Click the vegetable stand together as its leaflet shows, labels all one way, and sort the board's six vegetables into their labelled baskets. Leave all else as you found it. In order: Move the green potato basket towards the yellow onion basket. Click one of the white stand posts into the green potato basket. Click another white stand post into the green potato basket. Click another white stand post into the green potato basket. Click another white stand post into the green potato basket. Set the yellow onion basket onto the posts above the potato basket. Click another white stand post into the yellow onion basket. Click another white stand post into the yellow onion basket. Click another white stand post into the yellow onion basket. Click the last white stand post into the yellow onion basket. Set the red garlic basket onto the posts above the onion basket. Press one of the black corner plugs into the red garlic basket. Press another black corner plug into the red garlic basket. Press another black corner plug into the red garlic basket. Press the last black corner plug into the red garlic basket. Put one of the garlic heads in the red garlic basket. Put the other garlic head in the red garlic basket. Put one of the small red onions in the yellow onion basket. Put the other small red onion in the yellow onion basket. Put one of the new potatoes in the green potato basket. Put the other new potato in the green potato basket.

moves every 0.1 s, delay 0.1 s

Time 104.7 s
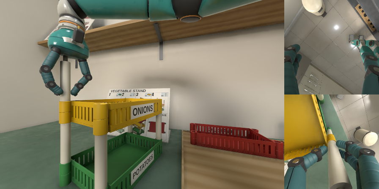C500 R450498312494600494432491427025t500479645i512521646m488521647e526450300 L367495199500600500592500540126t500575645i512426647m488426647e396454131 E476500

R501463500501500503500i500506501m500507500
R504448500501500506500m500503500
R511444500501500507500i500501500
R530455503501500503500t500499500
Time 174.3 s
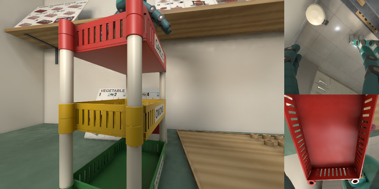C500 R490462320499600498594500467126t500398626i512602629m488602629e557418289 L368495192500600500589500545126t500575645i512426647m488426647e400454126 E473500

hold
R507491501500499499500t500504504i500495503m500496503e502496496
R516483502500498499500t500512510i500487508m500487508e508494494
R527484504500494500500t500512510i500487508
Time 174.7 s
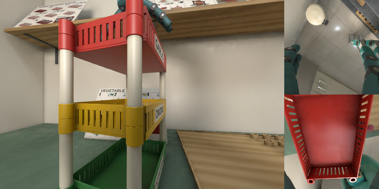C500 R493459320500600498595500468126t500402629i512597632m488597632e559417288 L368496192500600500589500545126t500575645i512426647m488426647e401454125 E473500

R537492506500490500500t500512510i500488508m500489507
R544496507500488500500t500511508i500490507m500490506
R547498506500488500500t500512508i500487508m500487508
R547500506500488500500t500513507i500487507m500488507
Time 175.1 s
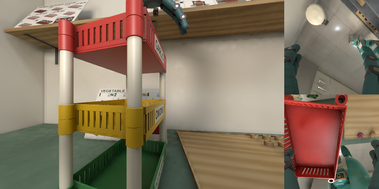C500 R514456323500600499599500486126t500419642i512581643m488581642e574419288 L368496192500600500589500545126t500575645i512426647m488426647e400454125 E473500

R548500506500489499500t500511505i500488505m500489506e536509496
R547503507500489499500t500509503i500489503m500490504e535511495
R547507506500489500500t500506501i500489501m500491502e535514496
R546512506500490500500t500504500i500487500m500487500e535517496
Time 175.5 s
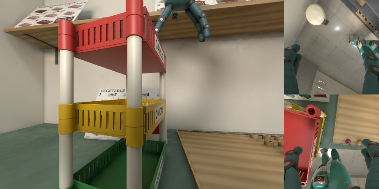C500 R532458326500600499600500501123t500429646i512568647m488570647e590424286 L368495192500600500589500545126t500575645i512426647m488426647e400454126 E473500

R544517506500490499500t500504500i500488500m500489500e533520496
R541523506500490499500t500509500i500488500m500489500e531521495
R539527506499491500500t500509500i500488500m500489500
R537529505500491500500t500509500i500488500m500489500
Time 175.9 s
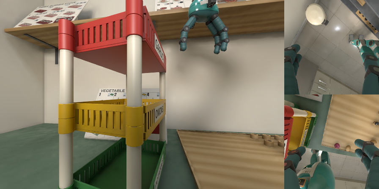C500 R552468329500600499598500517096t500439646i512551647m488554647e605434284 L368495192500600500589500545126t500575645i512426647m488426647e401454126 E473500

R536532505500492499500t500508500i500488500m500489500
R535532504500492500500t500508500i500488500m500489500
R535533504500491500500t500508499i500488500m500488500
R535532505500491500500t500509499i500488500m500488500
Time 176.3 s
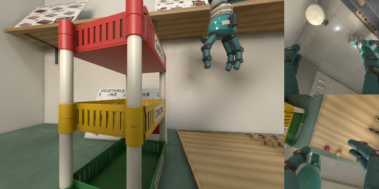C500 R566481331500600499596500529076t500447646i512538647m488542647e616445280 L368495192500600500589500545126t500575645i512426647m488426647e400454126 E473500

R535532505500492499500t500510500i500488500m500488500
R535532505500492499500t500510500i500495500m500488500
R536532504500492500500t500510500i500495500m500495500
R536532504500492500500t500511500i500497500m500494500
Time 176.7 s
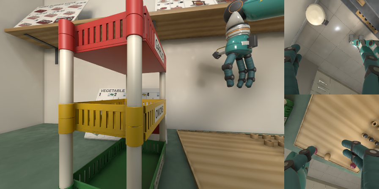C500 R584497334501600499591500542051t500461646i512528647m488530647e624455275 L368495192500600500589500545126t500575645i512426647m488426647e401454126 E473500

R535532505500492500500t500512500
R535532505500492500500t500501500m500498500
R535532505501491500500t500507498i500493498m500492498
R536532505501491500500t500504500i500499500m500499500
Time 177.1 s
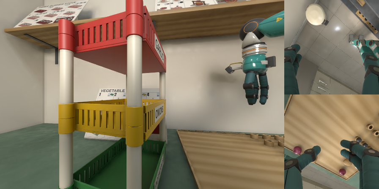C500 R597509336500600499586500552042t500467645i512525646m488526647e629461269 L368495192500600500589500545126t500575645i512426647m488426647e400454126 E473500

R536532504500492500500t500507499i500496499m500495499
R536532504500492500500t500515496i500490497m500490497
R535532505500491500500t500501500i500501500m500501500
R535532504500491499500i500505501m500505501e501497497
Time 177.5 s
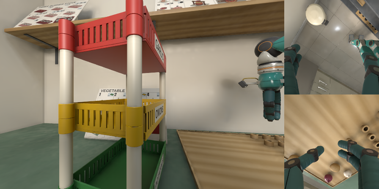C500 R613523338500600499578501562022t500479643i512518644m488518645e631464266 L368495192500600500589500545126t500575645i512426647m488426647e400454126 E473500

R534530504501492499500e499493500
R531526504501493500500t500497501i500504501e498493502
R526523503500494500500e497496505
R520517503501495500500e497496505
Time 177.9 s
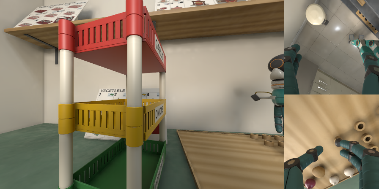C500 R626535340500600500571500570036t500473645i512526646m488525646e631461267 L368495192500600500589500545126t500575645i512426647m488426647e400454125 E473500

R514512502e498498504
R507506501500499500500e499500501
R502501501500499500500e499499501
Re499498501
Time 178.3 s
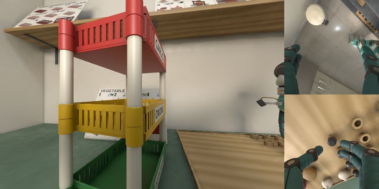C500 R630539341500600500569500573036t500473645i512526646m488526646e630460268 L368495192500600500589500545126t500575645i512426647m488426647e400454126 E473500

R500500500
hold
R500502500
R500509501
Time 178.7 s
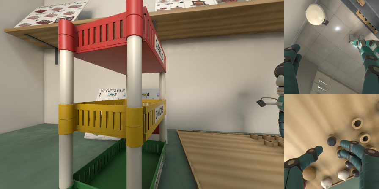C500 R630540341500600500569500573036t500473645i512526646m488526646e630460268 L368495192500600500589500545126t500575645i512426647m488426647e400454126 E473500

R500518502
R500521501
R501517500
R500510500
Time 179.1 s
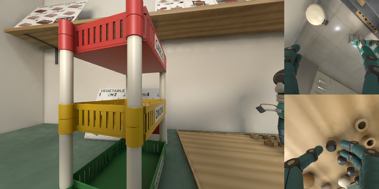C500 R630548341500600500569500573036t500473645i512526646m488526646e628460272 L368495192500600500589500545126t500575645i512426647m488426647e400454126 E473500

R500503500
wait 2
Rt500503500i500496500m500496500
Rt500504500i500495500
Rt500504500m500495500
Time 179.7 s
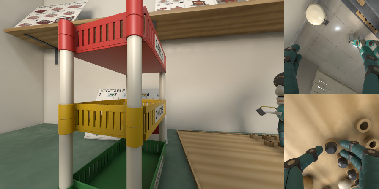C500 R630548341500600500569500573031t500475645i512523646m488523646e628460272 L368495192500600500589500545126t500575645i512426647m488426647e400454126 E473500

Rt500504500i500495500m500495500
Rt500504500i500495500m500495500
Rt500504500m500495500
Rt500504500i500495500m500495500
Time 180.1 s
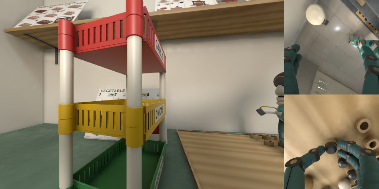C500 R630548341500600500569500573021t500480645i512518646m488518646e628460272 L368495192500600500589500545126t500575645i512426647m488426647e400454126 E473500

Rt500504500i500495500m500495500
Rt500499500i500495500m500495500
Ri500501500m500495500
Rt500506498i500496498m500497498
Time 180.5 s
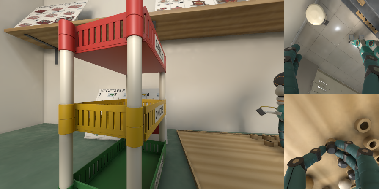C500 R630548341500600500569500573018t500479646i512515647m488513647e628460272 L368495192500600500589500545126t500575645i512426647m488426647e400454126 E473500

Rt500519493i500489495m500491495
Rt500523491i500485494m500488494
Rt500520491i500485494m500487495
R500498501i500484494m500487495
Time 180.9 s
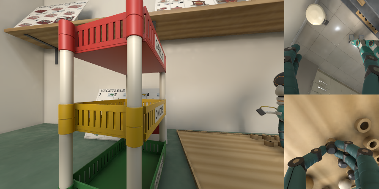C500 R630548341500600500569500573013t500483645i512514646m488513646e628460272 L368495192500600500589500545126t500575645i512426647m488426647e400454126 E473500

R498485501t500519491
R493470501i500483493m500486494
R477463501t500522490i500481492m500484493
R461463502t500524488i500479491m500482492
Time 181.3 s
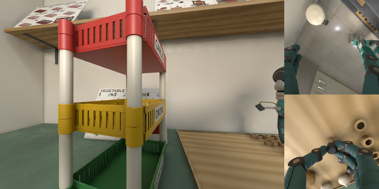C500 R627539341500600500569500573013t500483645i512515646m488513646e629460268 L368495192500600500589500545126t500575645i512426647m488426647e400454126 E473500

R453462504500499500500t500525487i500478490m500481491
R451461504
R450460503
R450460502
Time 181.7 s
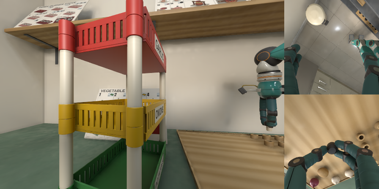C500 R607522342500600500568499573013t500484644i512514646m488512646e628458271 L368495192500600500589500545126t500575645i512426647m488426647e400454126 E473500

R451460503500499500500
R451460503
R450460503
R450460503500499501500
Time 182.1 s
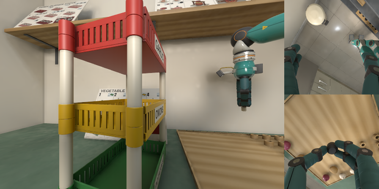C500 R585504343501600501567499574013t500484644i512514646m488512646e621454279 L368495192500600500589500545126t500575645i512426647m488426647e400454126 E473500

R451460503
R451460503
R451460503
R451460503500499500500e463479521
